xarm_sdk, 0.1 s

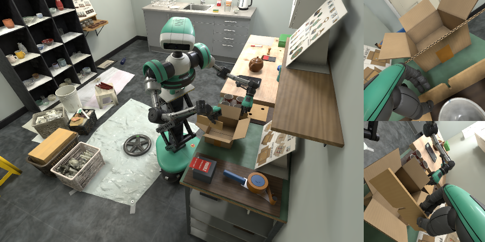R 580 -118 1104, 26 23 -94, -47 88 8, 0, tips 15 38 124, 24 54 126, 7 51 126, -10 43 56, -22 42 51. L 514 265 912, -5 -11 -99, -45 89 -7, 22, tips 15 -29 125, 23 -65 125, 6 -66 125, -10 -40 66, -21 -40 59. Base. Camera 1168 -820 1930, -59 45 -67, 64 77 -4
right.set_servo_cartesian([580.5, -117.8, 1103.5, 175.0, 19.6, -153.9])
right.set_gripper_position(0)
right.move_thumb(14.8, 37.5, 124.4)
right.move_index(23.9, 53.5, 125.7)
right.move_middle(6.7, 51.5, 125.6)
right.move_ring(-9.9, 43.1, 56.2)
right.move_little(-21.7, 41.6, 51.2)
left.set_servo_cartesian([513.7, 265.2, 912.4, -176.0, -5.5, -153.6])
left.set_gripper_position(191)
left.move_thumb(14.7, -28.8, 124.7)
left.move_index(23.4, -65.0, 125.2)
left.move_middle(5.8, -65.8, 125.2)
left.move_ring(-10.0, -40.2, 66.3)
left.move_little(-21.1, -39.6, 59.2)
base.move(0.0, 0.0, 0.0)

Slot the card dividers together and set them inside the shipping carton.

right.set_servo_cartesian([579.9, -119.1, 1103.9, 175.0, 19.7, -153.8])
right.move_thumb(13.9, 45.1, 121.1)
right.move_index(23.2, 50.6, 124.7)
right.move_middle(5.6, 46.0, 123.4)
right.move_ring(-10.0, 43.3, 56.1)
right.move_little(-21.1, 40.8, 51.9)
left.set_servo_cartesian([513.9, 267.1, 912.6, -176.1, -5.7, -153.3])
left.set_gripper_position(101)
left.move_thumb(14.7, -35.0, 124.7)
left.move_index(23.4, -60.8, 125.2)
left.move_middle(5.8, -60.9, 125.2)
left.move_ring(-10.1, -40.2, 65.9)
left.move_little(-20.9, -39.6, 59.4)
base.move(-0.1, 0.0, 0.0)
